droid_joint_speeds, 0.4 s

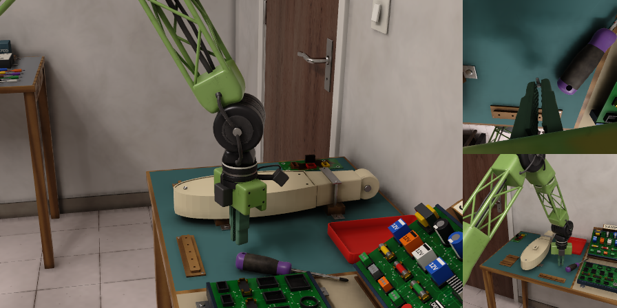R joints 17 43 107 0 30 143, 799 -220 829, 0 0 -100, 35 -94 0, 8. Torso joints 594. Base. Camera 583 -1248 1414, 18 92 -36, 98 -19 0

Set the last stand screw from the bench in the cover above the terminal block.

[-0.17, 0.03, -0.33, 0.00, 0.30, -1.11, 0.95, 0.000, 0.000, 0.000, 0.000]
